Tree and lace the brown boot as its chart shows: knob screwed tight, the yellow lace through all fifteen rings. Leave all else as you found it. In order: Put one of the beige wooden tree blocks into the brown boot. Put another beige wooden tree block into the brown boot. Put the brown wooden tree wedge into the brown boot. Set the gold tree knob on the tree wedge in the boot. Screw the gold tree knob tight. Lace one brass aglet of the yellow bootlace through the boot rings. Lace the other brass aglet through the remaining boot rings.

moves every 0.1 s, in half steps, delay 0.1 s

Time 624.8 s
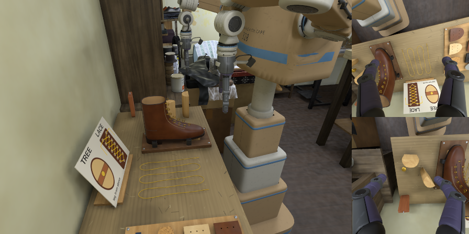C531 R513586521500600500501500400099t500442646i500558646e518502571 L540578405500600500491500400126t500575646i500426647e568499362

R503596500498500499500e484538481
R502592501
R502580501499500502500
R503556502
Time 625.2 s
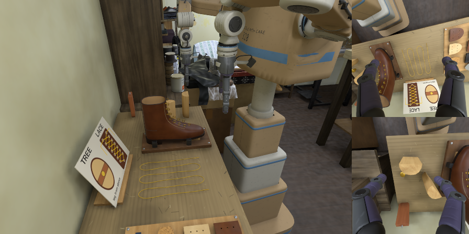C531 R513606521501600500501500400099t500442646i500558646e515509568 L540578405500600500491500400126t500575646i500426647e568499361

R504532501
R503514500
hold
R503498500
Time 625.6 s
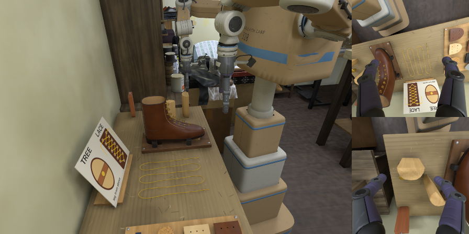C531 R513612521500600500501500400099t500442646i500558646e514516567 L540578405500600500491500400126t500575646i500426647e568499361

hold
R503500500t500505500i500495500
R503516500t500510500i500489501
R503534500500498500500t500504500i500496500
R501548498t500508500i500487501
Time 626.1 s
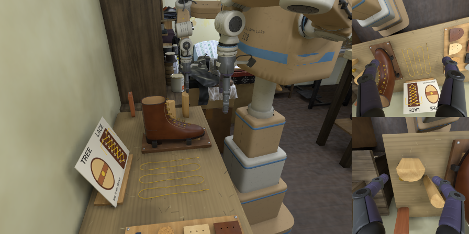C531 R513615521500600500501500400087t500448646i500552647e514517567 L540578405500600500491500400126t500575646i500426647e568499361

R503552500500498500500t500497500i500502500
R504544498
R504530498
R503514500
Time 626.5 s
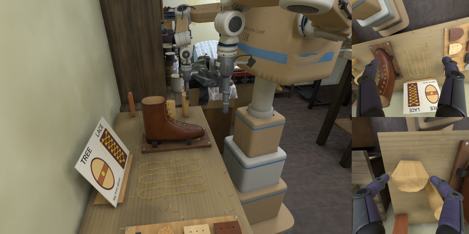C531 R513626521500600500503500400087t500447646i500551647e513525565 L540578405500600500491500400126t500575646i500426647e568499361

hold
hold
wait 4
R500496500
Re498492496
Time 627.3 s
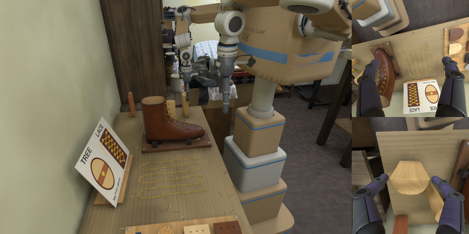C531 R513627521500600500503500400090t500446646i500552647e513526565 L540578405500600500491500400126t500575646i500426647e568499361

hold
R504498501
Rt500507500i500496500
hold
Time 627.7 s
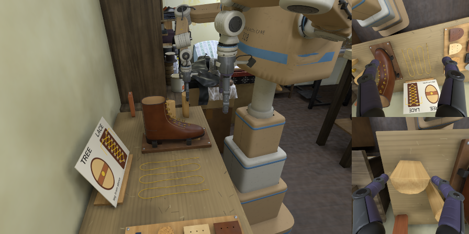C531 R512627521500600500503500400090t500446646i500552647e513525564 L540578405500600500491500400126t500575646i500426647e568499361

hold
Rt500502500i500496500
Ri500496500
Ri500496500
Rt500502500i500496500
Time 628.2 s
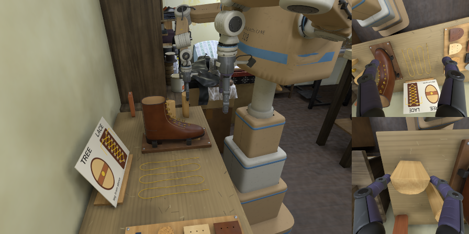C531 R513627521500600500503500400078t500453646i500547647e513525564 L540578405500600500491500400126t500575646i500426647e568499361

Rt500503500i500496500
Ri500495500
Rt500503500
Rt500499500i500499500
Rt500509499i500485498
Rt500520497i500469494
Rt500528494i500459488
Ri500461489
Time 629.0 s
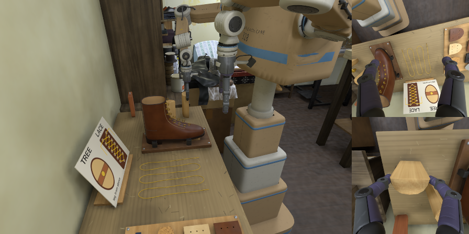C531 R513627521500600500503500400068t500457646i500541647e513525564 L540578405500600500491500400126t500575646i500426647e568499361

Rt500530493i500458487
Rt500529494
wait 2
R503474500
R501450498
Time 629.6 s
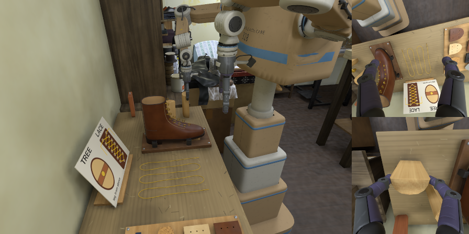C531 R513627521500600500503500400067t500457646i500541647e513525564 L540578405500600500491500400126t500575646i500426647e568499361

R493420493
R482394487500502500500
R471380479500504500500
R463372473500506500500e510414483
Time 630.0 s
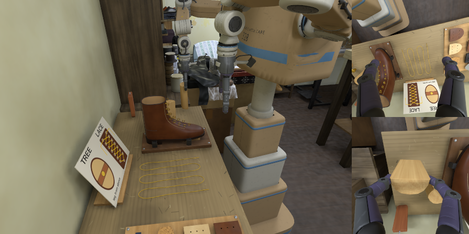C531 R510609519500600500502500400067t500457646i500541647e514515566 L540578405500600500491500400126t500575646i500426647e568499361

R456368468501508498500e515400469
R451374465501508498500e520402455
R442384458502506501500e519418442
R429392451502506501500e516434426
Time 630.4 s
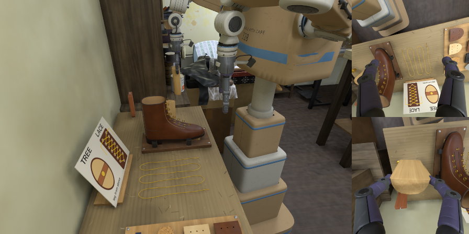C531 R499582512501600500496500400067t500457646i500541647e517496561 L540578405500600500491500400126t500575646i500426647e568499361

R426414449500506500500e515450407
R426434449500506500500e514468399
R442454461
R460470474499502504500
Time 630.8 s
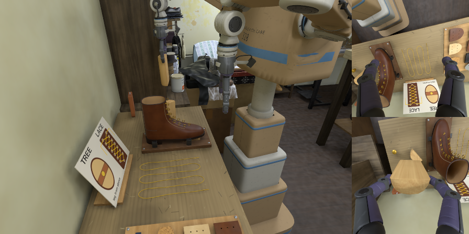C531 R483565501501600500492500400067t500457646i500541647e521484543 L540578405500600500491500400126t500575646i500426647e568499361

R481486489
R496494499499502502500
hold
hold
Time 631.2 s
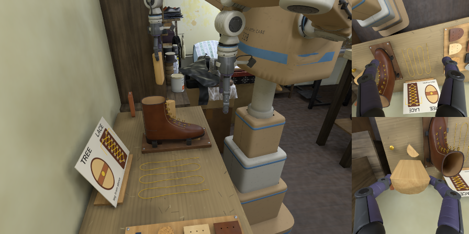C531 R479563499500600500491500400067t500457646i500541647e521484535 L540578405500600500491500400126t500575646i500426647e568499361

hold
hold
R506498502
R508498503
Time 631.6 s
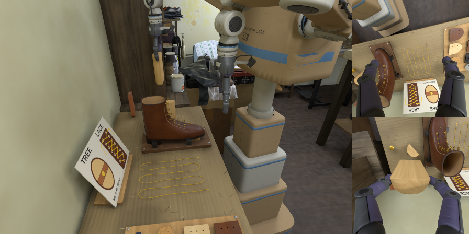C531 R479563499500600500491500400067t500457646i500541647e521484535 L540578405500600500491500400126t500575646i500426647e568499361

hold
hold
hold
B502503504
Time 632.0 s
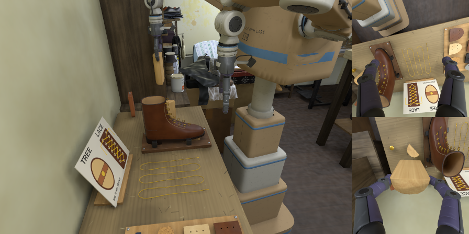C531 R479563499500600500491500400067t500457646i500541647e521484536 L540578405500600500491500400126t500575646i500426647e568499361

B510512516
B519523530
R499498487 B524532541
B527536546
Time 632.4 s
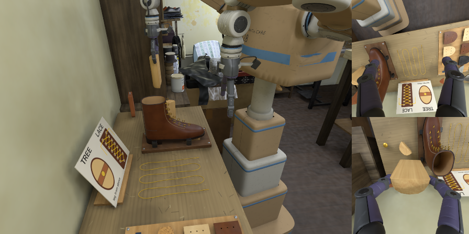C531 R475563484500600499497499400067t500457646i500541647e516484525 L541578394500600500497500400126t500575646i500426647e571499354

B525532541
B519524531
B509512515
hold
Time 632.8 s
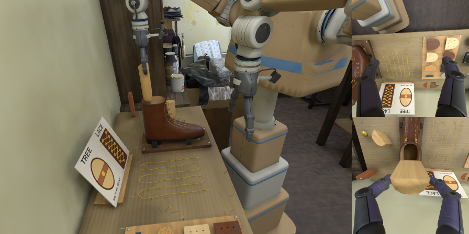C531 R469563452500600501508501400067t500457646i500541647e505484499 L545579370500600501508501400126t500575646i500426647e580499335

hold
hold
hold
hold
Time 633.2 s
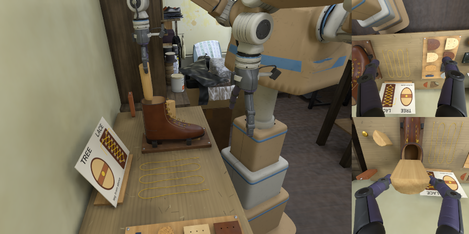C531 R469563455500600499508499400067t500457646i500541647e504484497 L545578373500600500508500400126t500575646i500426647e580499334

hold
hold
hold
hold
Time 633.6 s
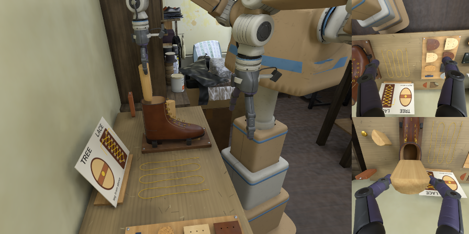C531 R469563453500600500508500400067t500457646i500541647e504484497 L545578371500600500508500400126t500575646i500426647e580499334

R504508501500500503500
R507522500499502504500
R506534502499502504500
R502544504
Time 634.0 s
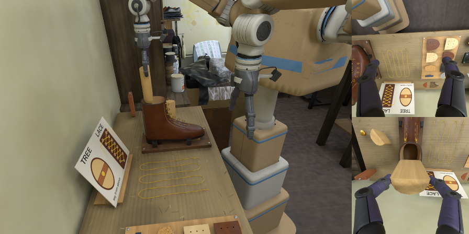C531 R469567454498600500507500400067t500457646i500541647e503485498 L545578371500600500508500400126t500575646i500426647e580499334

R500556503499500502500
R499566502498500503500
R499568502499500504500
R499566502
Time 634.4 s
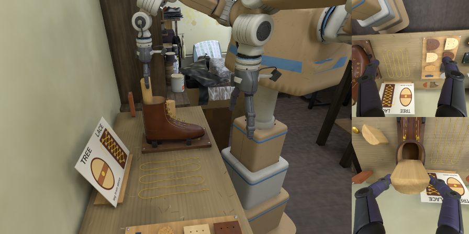C531 R469581454496600499507500400067t500457646i500541647e499492500 L545578372500600500508500400126t500575646i500426647e580499334

R499558502500500503500
R499548502
R502536501498500503500
R500524503
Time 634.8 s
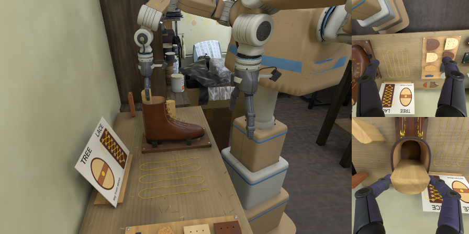C531 R468594453495600500507500400067t500457646i500541647e496501498 L545578371500600500508500400126t500575646i500426647e580499334

R500510503
hold
hold
R503498502t500522496i500467492
Rt500508499i500488499
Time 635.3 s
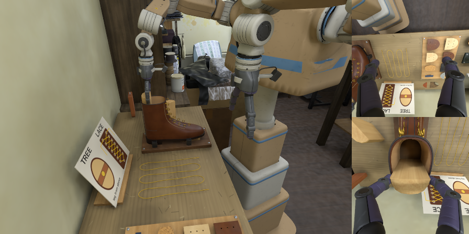C531 R467596453494600499507499400069t500457646i500542647e495503499 L545578371500600500508500400126t500575646i500426647e580499334

Rt500499500i500501500
Rt500497500i500503500
Rt500495500i500504500
R503498502t500483500i500516500
Rt500486500i500518499
Rt500491500i500512500
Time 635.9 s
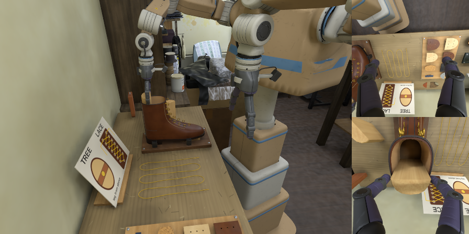C531 R468596454494600499507499400089t500446646i500552647e495503499 L545578371500600500508500400126t500575646i500426647e580499334

Ri500503500
hold
Ri500498500
hold
R503494502
R502476501501500496500e508486486
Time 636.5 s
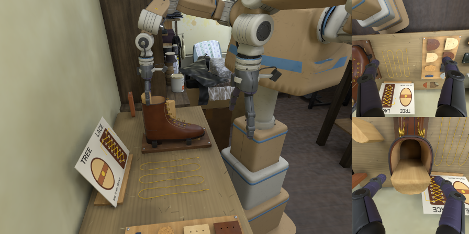C531 R468596454494600499507499400100t500441646i500558647e495503499 L545578371500600500508500400126t500575646i500426647e580499334

R503454502502496494500
R506426509502480494500
R510406520502460494500
R523410546502436494500
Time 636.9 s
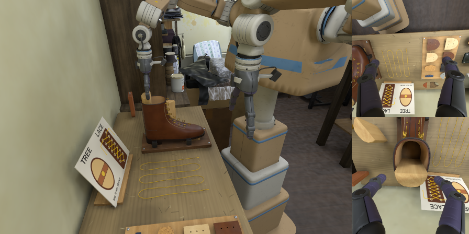C531 R468587454498600500514500401100t500441646i500558647e497497499 L545578371500600500508500400126t500575646i500426647e580499334

R535426572501416498500e514446569
R548460598500408500500
R556490614501404498500
R555518611501402498500e506508608
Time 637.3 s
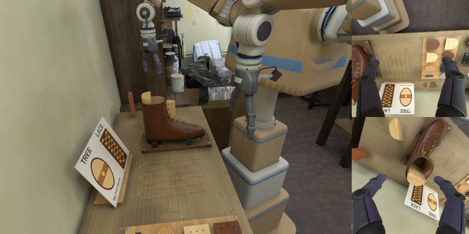C531 R475572468499600499566500425100t500441646i500558647e501484515 L545578371500600501508501400126t500575646i500426647e580499334

R549540597501400498500e501530592
R536570573503400500500e488552565
R525592550503402500500e478570538
R518608530501406498500e472582519
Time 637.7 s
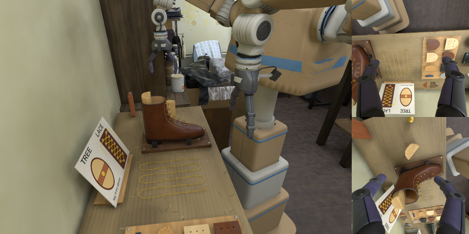C531 R484581489499600499599500489100t500441646i500558647e502490536 L545578372500600500508500400126t500575646i500426647e580499334

R513612517500414500500e472586505
R509598511500426503500e477582501
R507574507500444503500e486562499
R506550505500462500500e491540499
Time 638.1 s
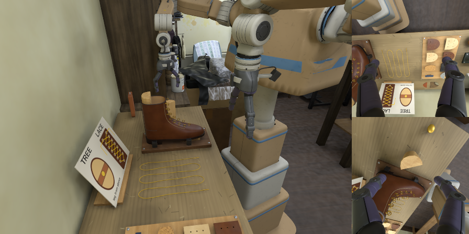C531 R487604493500600500586500551100t500441646i500558647e496508539 L545578372500600500508500400126t500575646i500426647e580499334

R505530504500476500500e495526496
R504510501499490502500
hold
R503496500
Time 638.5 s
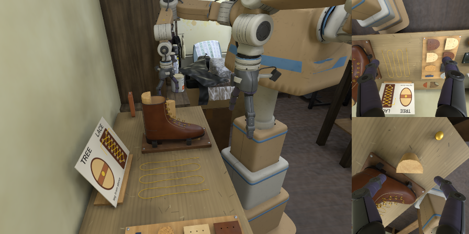C531 R487613494500600500574500567100t500441646i500558647e495514539 L545578372500600500508500400126t500575646i500426647e580499334

R503498500500500500500
hold
R503500500t500504500i500495500
R503514500
R503534500t500504500
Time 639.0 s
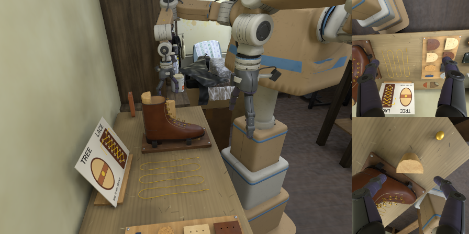C531 R487613494500600500574500567096t500443646i500556647e495514539 L545578372500600500508500400126t500575646i500426647e580499334

R501548498500498500500t500502501i500496501
R503554500t500510501i500484500e494548491
R502544501t500501500i500495500e497544493
R502530501t500508500i500486500
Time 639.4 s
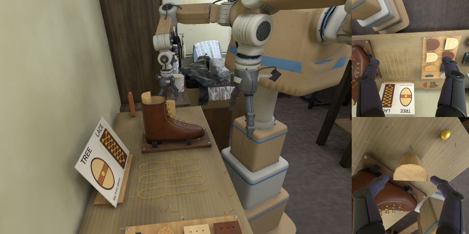C531 R487624494501600500573499568080t500450647i500546647e494521537 L545579372500600500508500400126t500575646i500426647e580500334

R503514500t500496499i500509499
Ri500509500
Ri500512499
Ri500505500
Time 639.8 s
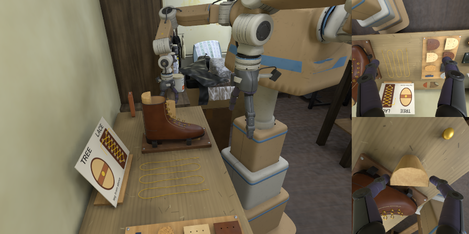C531 R487628494500600500573500568086t500448646i500550647e494525537 L545578372500600500508500400126t500575646i500426647e580499334

Rt500499500
hold
R501496498
R502494497
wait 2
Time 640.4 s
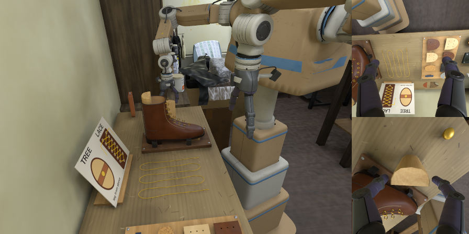C531 R487627494500600500573500568090t500447646i500553647e494525537 L545578372500600500508500400126t500575646i500426647e580499334

hold
Rt500506500i500496500
hold
Ri500496500
Ri500495500
hold
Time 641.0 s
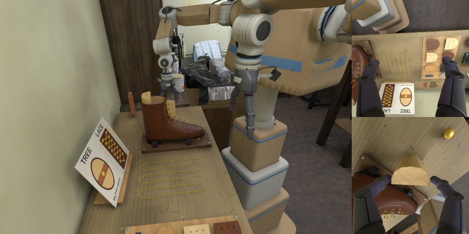C531 R487627494500600500573500568079t500452646i500548647e494525537 L545578372500600500508500400126t500575646i500426647e580499334

Rt500496500i500495500
Ri500495500
Ri500495500
Ri500495500
Rt500505500
Rt500514500i500484498
Rt500524498i500471494
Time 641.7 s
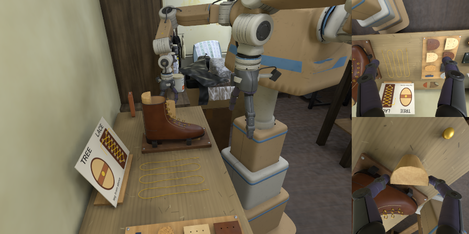C531 R487627494500600500573500568077t500449646i500543647e494525537 L545578372500600500508500400126t500575646i500426647e580499334

Rt500528496i500461489
hold
Rt500530494i500458487
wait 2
R501476498
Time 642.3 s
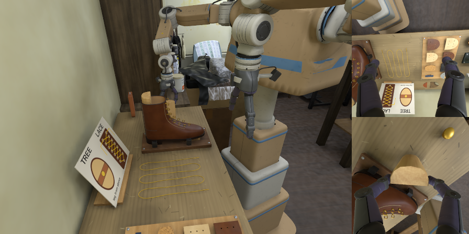C531 R487627494500600500573500568068t500456646i500540646e494525537 L545578372500600500508500400126t500575646i500426647e580499334

R501452498500502500500
R503424500500516500500
R502398497500534500500
R502382494500556500500
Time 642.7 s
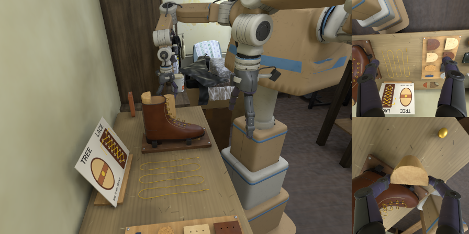C531 R487615494500600499579500562068t500456646i500540646e495520539 L545578372500600500508500400126t500575646i500426647e580499334

R501374491503574500500e511418498
R501372491503580500500e517402487
R500372490501580498500e525400489
R501372488501582498500e532404486
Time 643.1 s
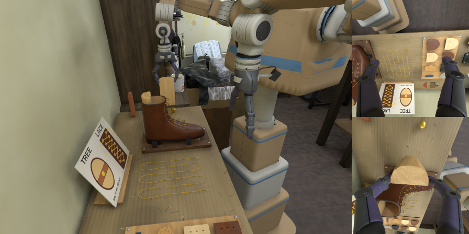C531 R486589492499600500599501512068t500456646i500540646e498503541 L545578372500600500508500400126t500575646i500426647e580499334

R501378486501582498500e535410478
R494388474501584498500e532422466
R490408459501582498500e523436448
R486430438501580498500e514450426
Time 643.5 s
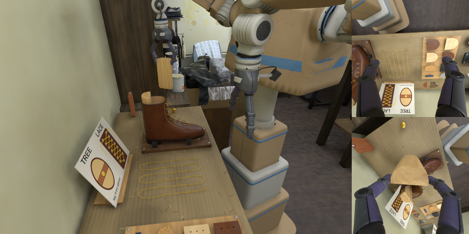C531 R485565488500600500588500452068t500456646i500540646e505484538 L545578372500600500508500400126t500575646i500426647e580499334

R483448421502580501500e505466410
R478470403502580501500e501480392
R476486396500576500500e497496387
R479494406499564502500e496510396
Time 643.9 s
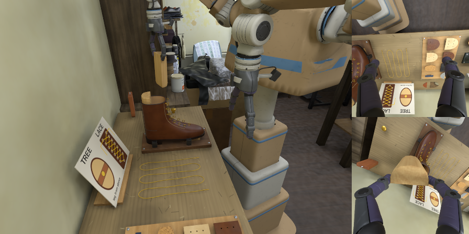C531 R480556469501600501545500411068t500456646i500540646e507476519 L545578372500600500508500400126t500575646i500426647e580499334

R483498424499552502500e499518413
R492498450499536502500e503514438
R497498470499522502500e505508459
R498496489e502504480
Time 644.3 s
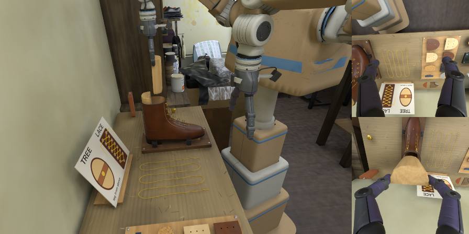C531 R476556454500600501511501401068t500456646i500540646e508478501 L545578371500600500508500400126t500575646i500426647e580499334

R500496500e500504490
Re499504494
hold
hold
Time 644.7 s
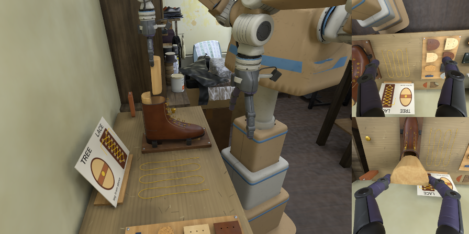C531 R476556453500600500509500400068t500456646i500540646e508478499 L545578372500600500508500400126t500575646i500426647e580499334

hold
R503498502500502500500
R504498505
hold
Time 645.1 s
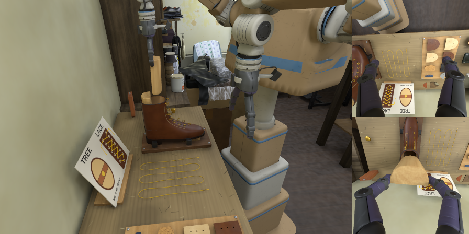C531 R476556453500600500509500400068t500456646i500540646e508478499 L545578371500600500508500400126t500575646i500426647e580499334

hold
hold
R499514504500498497500
R496530505499496494500
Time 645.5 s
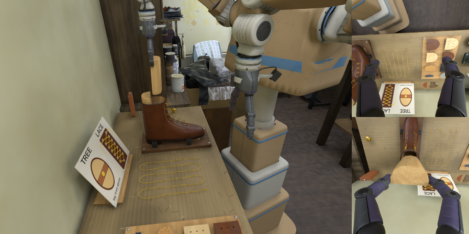C531 R476556453500600500509500400068t500456646i500540646e508478499 L545578371500600500508500400126t500575646i500426647e580499334

R496536505501496496500
R499536504
R503536502
R504538501
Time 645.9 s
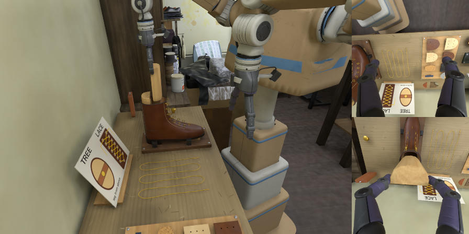C531 R475565454503600501511500401068t500456646i500540646e504483499 L545578371500600500508500400126t500575646i500426647e580499334

R506550502498500499500
R506564502500500497500
R508574503e481542492
R508576503500500497500e483542490
